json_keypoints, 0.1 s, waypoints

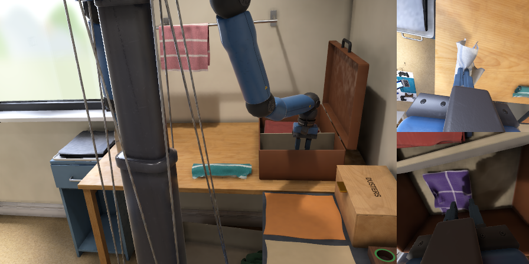R 466 -388 851, -2 10 -99, 20 -97 -11, 29. L 426 478 933, 1 -5 -100, 21 -98 5, 3. Base. Camera -895 -507 1516, 85 37 -38, 37 -93 -8
{"right": {"points": [469.2, -400.5, 969.9, 461.4, -364.1, 853.2, 471.4, -411.8, 847.9]}, "left": {"points": [424.5, 484.2, 1053.3, 428.5, 467.3, 934.0, 423.6, 489.5, 932.9]}, "base": [0.0, 0.0, 0.000]}

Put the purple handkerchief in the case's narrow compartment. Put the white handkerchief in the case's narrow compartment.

{"right": {"points": [467.2, -396.3, 1016.1, 460.6, -365.8, 897.7, 470.7, -413.7, 894.9]}, "left": {"points": [425.1, 484.3, 1052.7, 428.2, 468.9, 933.3, 424.1, 488.6, 932.4]}, "base": [-0.3, 0.0, 0.000]}
